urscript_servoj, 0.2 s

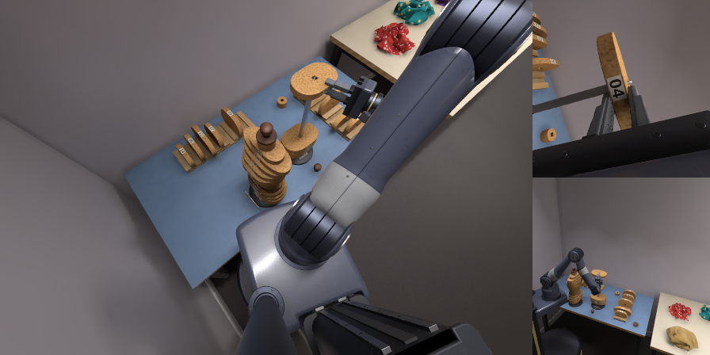R joints 61 48 98 -99 -97 -57, 431 -215 401, 76 65 1, -1 -1 100, 21. Torso joints 573. Base. Camera -2 132 876, 40 -14 -91, -33 -94 0
servoj([1.0604, 0.8340, 1.7169, -1.7289, -1.6881, -0.9883])
rq_move(206)
set_torso([0.573])
set_base([0.000, 0.000, 0.0000])

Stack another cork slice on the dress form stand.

servoj([1.0605, 0.9046, 1.7071, -1.7329, -1.6779, -1.0483])
rq_move(255)
set_base([0.000, 0.000, -0.0001])
